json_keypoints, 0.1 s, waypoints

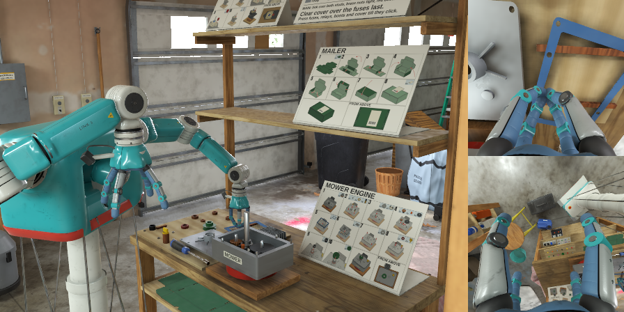R 388 -326 444, 0 1 -100, 0 100 1, 126, tips 0 -73 123, 72 0 123, 0 72 123, -72 0 123. L 335 563 67, 0 -1 -100, -30 95 -1, 0, tips 0 6 125, 8 0 124, 0 -6 124, -8 0 125. Base. Camera 906 -1187 751, -31 93 -21, 95 32 -2
{"right": {"points": [387.0, -326.6, 563.6, 387.5, -398.9, 443.1, 387.6, -252.8, 444.1], "thumb": [0.0, -72.6, 123.2], "index": [72.4, 0.0, 123.3], "middle": [0.0, 72.4, 123.3], "ring": [-72.4, 0.0, 123.3]}, "left": {"points": [335.5, 563.7, 187.5, 332.2, 572.3, 67.4, 338.1, 553.2, 67.6], "thumb": [0.0, 6.3, 124.7], "index": [7.9, 0.0, 123.6], "middle": [0.0, -5.9, 123.6], "ring": [-7.6, 0.0, 125.0]}, "base": [0.0, 0.0, 0.000]}

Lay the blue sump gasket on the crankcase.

{"right": {"points": [388.2, -325.4, 563.6, 388.0, -398.4, 443.5, 388.2, -252.3, 443.6], "index": [72.3, 0.0, 123.3], "ring": [-72.3, 0.0, 123.3]}, "left": {"points": [335.0, 563.3, 193.0, 331.8, 572.2, 72.9, 337.9, 552.5, 73.1], "thumb": [0.0, 0.0, 121.6], "index": [1.2, 0.0, 120.3], "middle": [0.0, 0.1, 119.6], "ring": [2.5, 0.0, 120.4]}, "base": [0.3, 0.1, -0.001]}
